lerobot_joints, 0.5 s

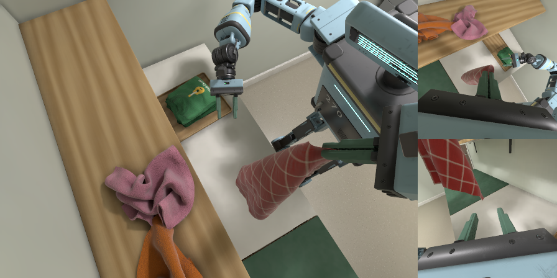R joints 88 75 -72 124 -55 28 -46, 458 -181 308, 35 86 -36, 92 -38 0, 44. L joints 145 26 -57 78 -74 105 30, 444 100 688, 38 -45 -81, -65 -76 12, 2. Torso joints 451. Base. Camera 670 117 1044, -15 -31 -94, -91 42 0
{"right_j1.pos": 87.9, "right_j2.pos": 75.3, "right_j3.pos": -72.3, "right_j4.pos": 123.7, "right_j5.pos": -55.1, "right_j6.pos": 28.4, "right_j7.pos": -46.4, "right_grip.pos": 40, "left_j1.pos": 145.0, "left_j2.pos": 25.8, "left_j3.pos": -56.5, "left_j4.pos": 78.1, "left_j5.pos": -73.9, "left_j6.pos": 104.8, "left_j7.pos": 29.7, "left_grip.pos": 2, "t1.pos": 451.3, "forward.pos": 0.0, "left.pos": 0.0, "turn_left.pos": 0.0}

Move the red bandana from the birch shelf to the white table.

{"right_j1.pos": 87.8, "right_j2.pos": 75.3, "right_j3.pos": -72.3, "right_j4.pos": 123.6, "right_j5.pos": -55.1, "right_j6.pos": 28.4, "right_j7.pos": -46.5, "right_grip.pos": 40, "left_j1.pos": 148.7, "left_j2.pos": 25.7, "left_j3.pos": -62.7, "left_j4.pos": 74.4, "left_j5.pos": -69.0, "left_j6.pos": 105.6, "left_j7.pos": 42.7, "left_grip.pos": 0, "t1.pos": 451.6, "forward.pos": 0.0, "left.pos": 0.1, "turn_left.pos": 0.0}
